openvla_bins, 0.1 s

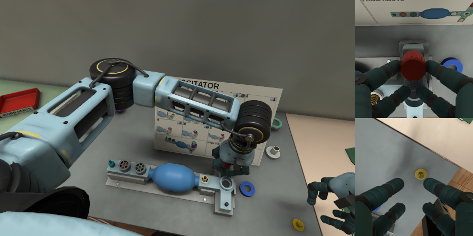R 355 213 411, 0 64 77, 32 73 -60, 23, tips 19 -20 131, 19 20 131, -19 20 131, -19 -20 131. L 152 147 516, 0 63 78, 98 15 -13, 25, tips 19 20 131, 19 -22 131, -19 -12 129, -19 11 128. Base. Camera 585, 0 -64 -77

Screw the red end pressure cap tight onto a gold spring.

128 128 128 128 128 128 53 128 128 128 128 128 128 128 128 128 128 128 128 126 127 129 129 154 158 24 128 128 128 128 128 128 128 128 128 128 128 128 128 128 128
